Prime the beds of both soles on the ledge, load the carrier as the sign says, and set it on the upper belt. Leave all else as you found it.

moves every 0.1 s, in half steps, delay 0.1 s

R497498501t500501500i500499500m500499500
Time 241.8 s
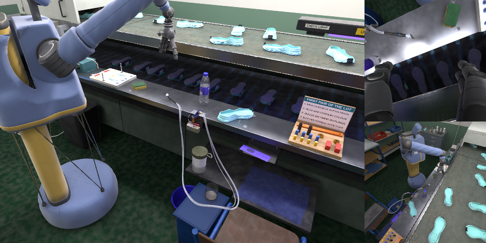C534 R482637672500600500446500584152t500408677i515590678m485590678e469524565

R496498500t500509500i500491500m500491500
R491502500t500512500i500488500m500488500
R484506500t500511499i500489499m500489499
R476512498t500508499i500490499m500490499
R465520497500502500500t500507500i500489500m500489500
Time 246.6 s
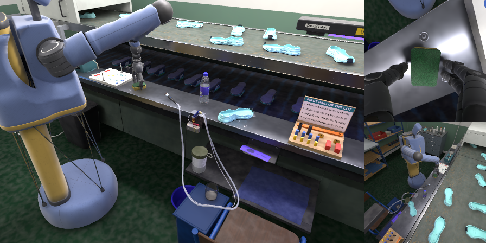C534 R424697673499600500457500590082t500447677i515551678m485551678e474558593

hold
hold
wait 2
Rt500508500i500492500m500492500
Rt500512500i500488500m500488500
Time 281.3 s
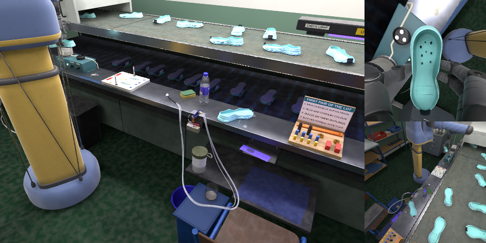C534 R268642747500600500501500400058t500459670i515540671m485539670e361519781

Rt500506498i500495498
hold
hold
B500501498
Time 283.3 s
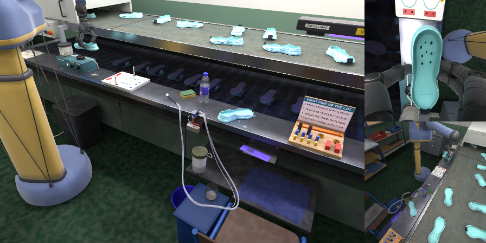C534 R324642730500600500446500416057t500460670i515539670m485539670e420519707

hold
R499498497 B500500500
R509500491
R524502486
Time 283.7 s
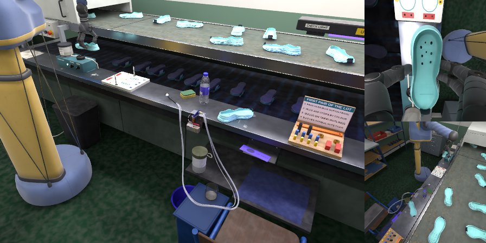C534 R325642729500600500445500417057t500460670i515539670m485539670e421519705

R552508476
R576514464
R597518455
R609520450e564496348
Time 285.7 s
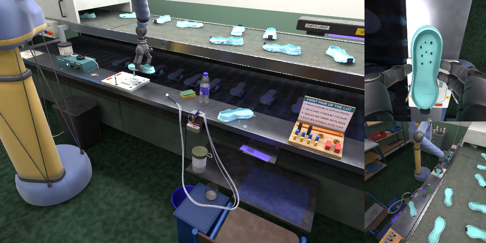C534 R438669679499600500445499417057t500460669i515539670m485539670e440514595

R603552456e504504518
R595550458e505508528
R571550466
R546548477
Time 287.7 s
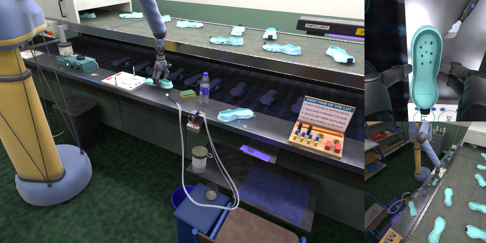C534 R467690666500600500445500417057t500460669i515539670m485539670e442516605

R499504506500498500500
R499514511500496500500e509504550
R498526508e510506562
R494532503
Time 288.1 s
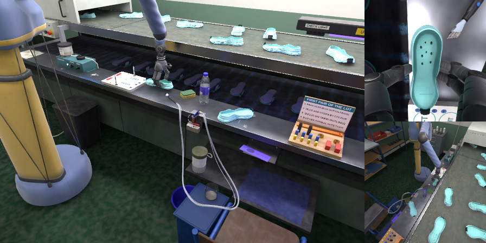C534 R468693668500600500446500416057t500460669i515539670m485539670e442516609

R490522506
R488508505
hold
hold
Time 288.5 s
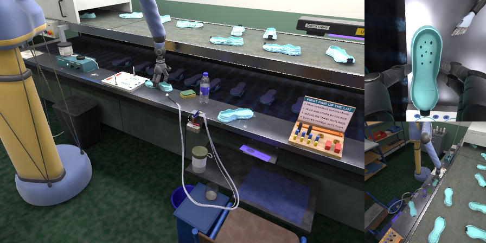C534 R466698669500600500446500416056t500460670i515539670m485538670e443517615

hold
hold
hold
Rt500504499i500496499m500497499
Rt500501500i500499500m500499500
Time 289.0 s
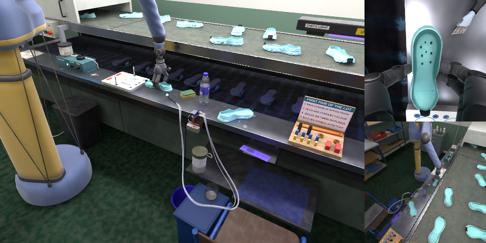C534 R466698669500600500446500416056t500460670i515539670m485538670e443517616

Rt500499501i500501501m500501501
Rt500499503i500502504m500502504
Rt500499505i500502506m500504507
Rt500498506m500504507
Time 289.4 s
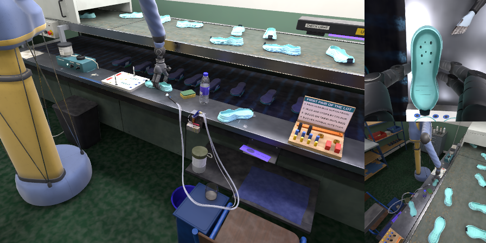C534 R466697669500600500446500416061t500458672i515541673m485541672e443517616

Rt500492505i500508505m500509506
Rt500490503i500508503m500507502
Rt500493500
Rt500498499
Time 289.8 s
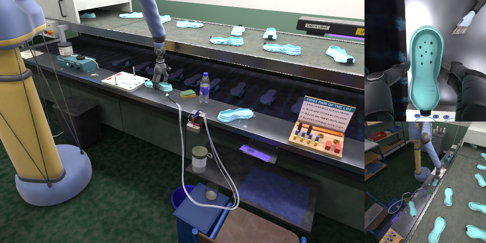C534 R466698669500600500446500416078t500449678i515549678m485549679e443517616

R496494498t500500499
R496488498
R498478499
R498468499
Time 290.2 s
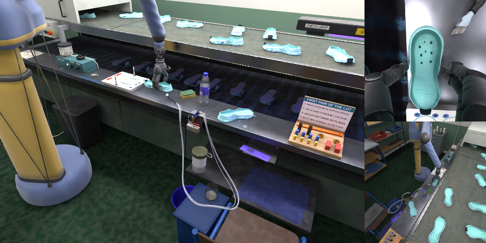C534 R466696669500600500446500416079t500448677i515550679m485550678e443517615

R497464496
R498470499
R498482499e503492511
R498490499
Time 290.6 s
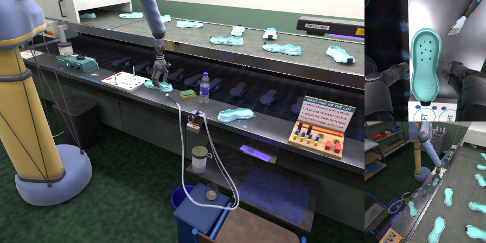C534 R466690669500600500446500416080t500448677i515550679m485550678e443515609

hold
hold
hold
R500492491500502500500t500504499i500496498m500496499
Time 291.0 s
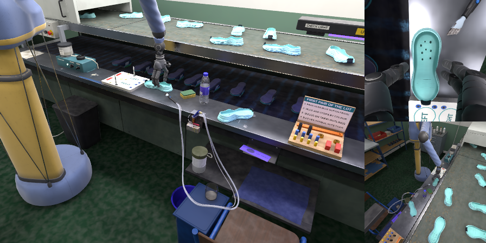C534 R466690669500600500446500416080t500448677i515550679m485550678e443514610

R505486482500504500500t500510491i500488487m500488487
R514486462500512500500t500512487i500488485m500488486
R523492442500520500500t500513484i500488485m500488485
R532494420502528501500t500510490i500490492m500489492
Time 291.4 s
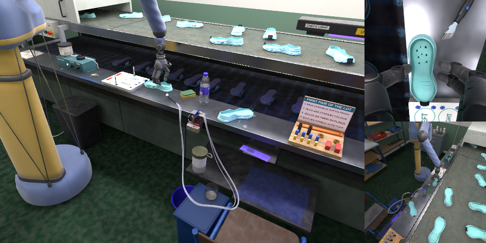C534 R468688664500600500441500419055t500459666i515537666m485537666e442512607

R538492405502532501500i500491497m500491496
R542490398500534500500t500503498i500497499m500498498
R542490398500536500500t500503500i500497500m500497500
R539490407500532500500t500500503i500499500m500499500
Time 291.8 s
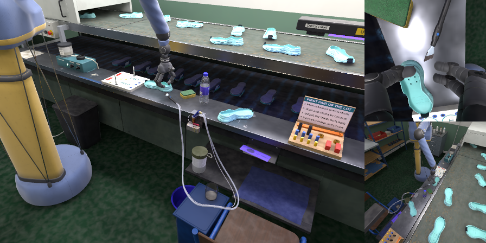C534 R477687644500600500424500435038t500468658i515528660m485529660e441508598

R533492418500528500500t500496504i500497499m500496499e495498477
R524496435500522500500t500503499i500499500m500499500e497502489
R519500451500518500500e502506508
R508508473e507504529
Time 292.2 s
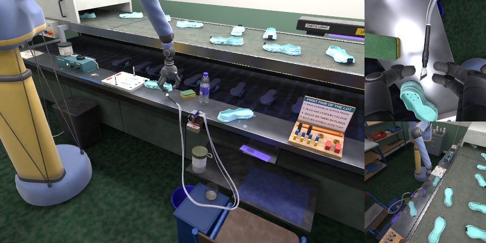C534 R483687628499600501413500451035t500469660i515526660m485526660e439505591

R503510490e510506537
R498508499498500499500
hold
hold
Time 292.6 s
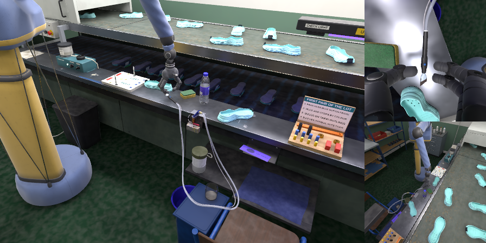C534 R485689626500600500412500453032t500472658i515527660m485527660e439505594

R496496498
hold
hold
hold
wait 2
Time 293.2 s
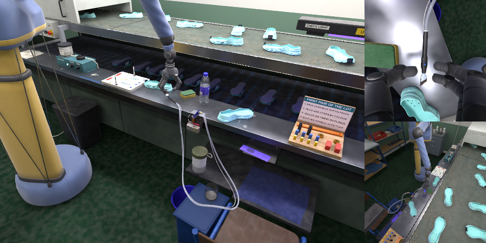C534 R485689626500600500412500453032t500472658i515527660m485527660e439505594

R497498501
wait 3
R492502498
R484510496e507512529
R474522493e509512541
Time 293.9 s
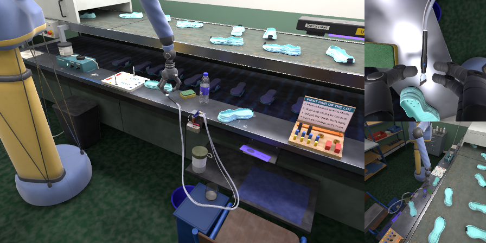C534 R484690626500600500411500453032t500472658i515527660m485527660e440505595

R468530492e511514551
R471532491e511522551
R479530493501498498500e509522550
R486522497e507524545
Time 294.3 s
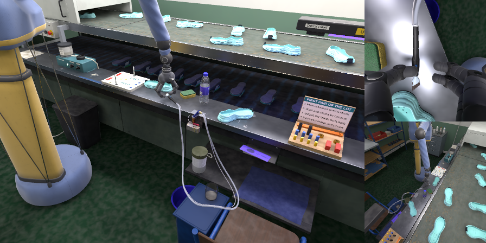C534 R479696624500600500412500453032t500472658i515527660m485527660e441507602

R492512498
hold
R498498499
hold
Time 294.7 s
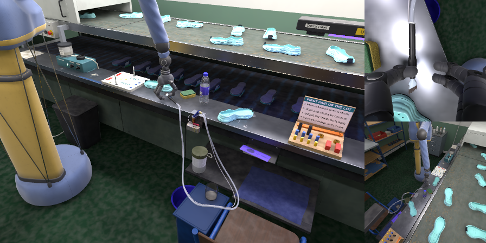C534 R478699624500600500412500453032t500472658i515527660m485527660e442508606

hold
hold
Rt500500501
R500502500499500502500
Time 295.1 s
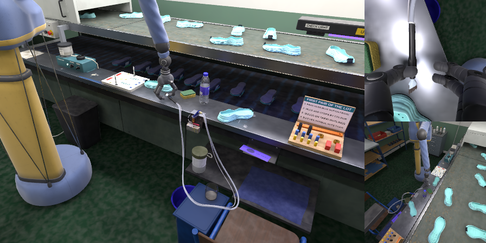C534 R478699624501600500412501452032t500472658i515527660m485527660e442508606

R500504500
R498506499
R498496499
Rt500498502
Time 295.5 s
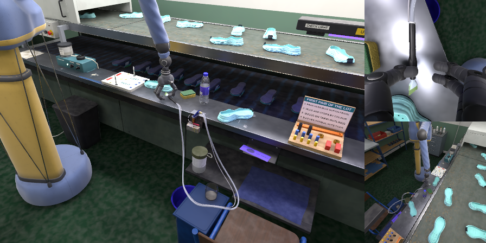C534 R478700624500600500412500452031t500474657i515527660m485527660e442509607

hold
hold
hold
hold
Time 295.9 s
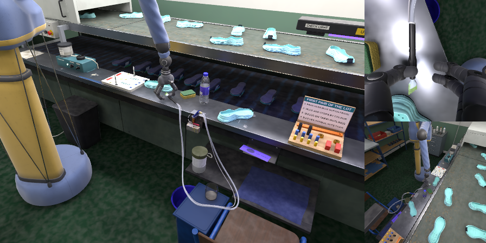C534 R478699624500600500412500452032t500472659i515527660m485527660e442509607

R497500501
Rt500498501
R498490499e500504516
R498480499
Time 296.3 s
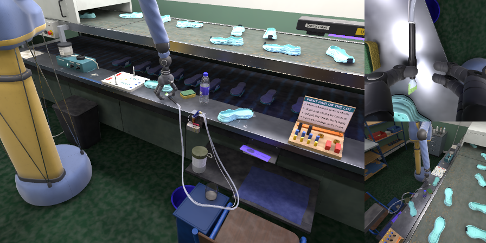C534 R478699624500600500412500452032t500472659i515527660m485527660e442509607

R497482496
Rt500501499
hold
hold
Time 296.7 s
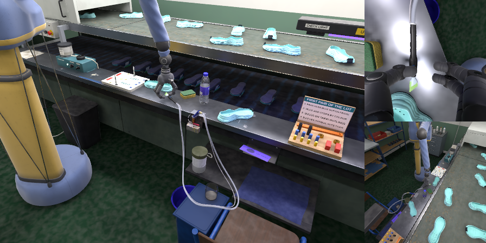C534 R478697624500600500412500452033t500471659i515527660m485527660e442506606

hold
R507496495
R517496489
R530496482
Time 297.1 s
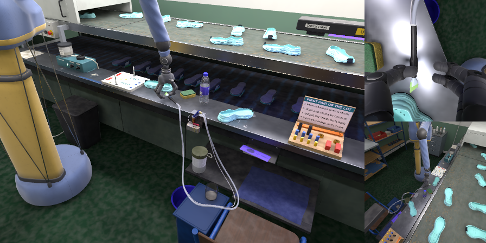C534 R479697623500600500412500452032t500472659i515527660m485527660e442507606

R541496479
R545500476
R541508479
R525522488501500498500
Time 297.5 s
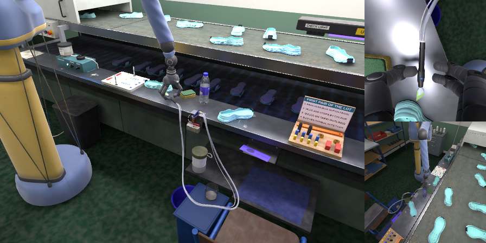C534 R488697619499600500412499453032t500472659i515527660m485527660e442508608

R508532493
R499528497
R496516500
hold
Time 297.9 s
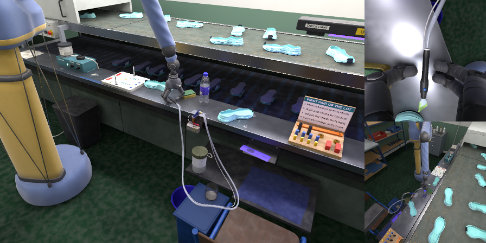C534 R490703618500600500412500452032t500472658i515526660m485527660e443514614

hold
Ri500501501
Rt500500501
Rt500504501i500497501m500496501
R497502501i500496501
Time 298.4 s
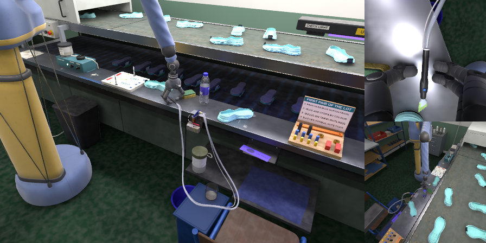C534 R490703617500600500412500452031t500472658i515526659m485526660e443515614

R497500501t500504500m500495500
R497498501t500503500i500495500m500495500
Rt500503500i500495500m500495500
Rm500495500
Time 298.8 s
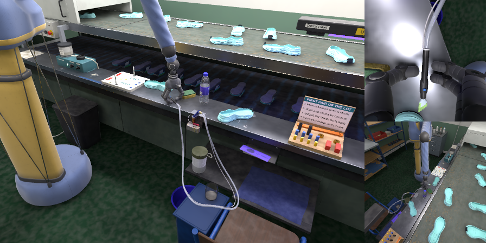C534 R490703617500600500412500452022t500476658i515521660m485521660e443515614

Rt500503500i500496500m500495500
Rt500503500i500496500m500495500
Rt500504500i500496500m500495500
Rt500504500i500496500m500501500
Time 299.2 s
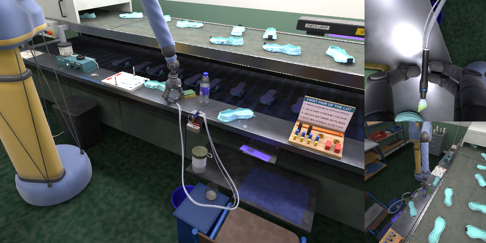C534 R490703617500600500412500452013t500480658i515516659m485515660e443514614

Rt500499500i500496500
Rt500502499i500498499m500497499
Rt500509495i500493496m500491496
Rt500517491i500488493m500485493
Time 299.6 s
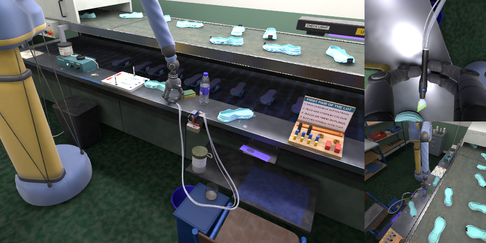C534 R490703617500600500412500452011t500481658i515513660m485515660e443514614

Rt500518489i500486492m500486492
Ri500485492m500485492
Rt500517490
R497498501
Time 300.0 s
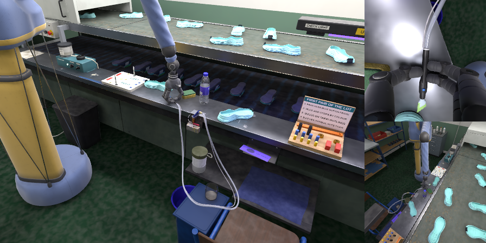C534 R490703618500600500412500452006t500484657i515513659m485513659e443515614

hold
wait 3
R498488499
R496474503
R493452510500498496500
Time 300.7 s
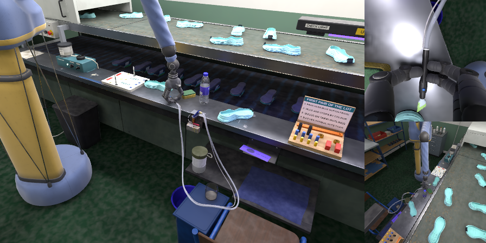C534 R490702618500600500412500452006t500484657i515513659m485513659e443514613

R484436521499494493500
R472438544498486487500e494454474
R460452565497480480500
R455466575496476478500
